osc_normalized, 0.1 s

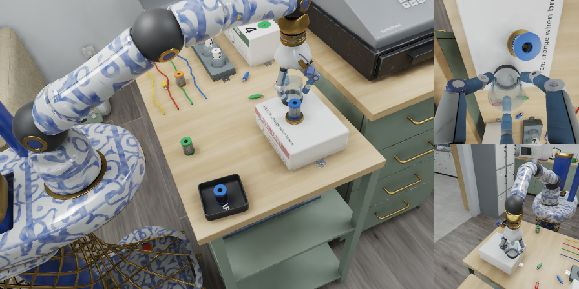R 666 -12 957, 0 0 -100, -82 57 0, 53, tips 0 -34 147, 30 17 147, -30 18 147. Base. Camera 283 -675 1608, 14 66 -74, 92 -37 -15

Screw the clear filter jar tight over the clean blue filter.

[0.000, 0.000, 0.000, 0.000, 0.000, 0.000, 0.28, 0.000, 0.000, 0.000, -0.013, 0.000, 0.000, 0.000, 0.000, 0.000, 0.000, 0.000, 0.000]
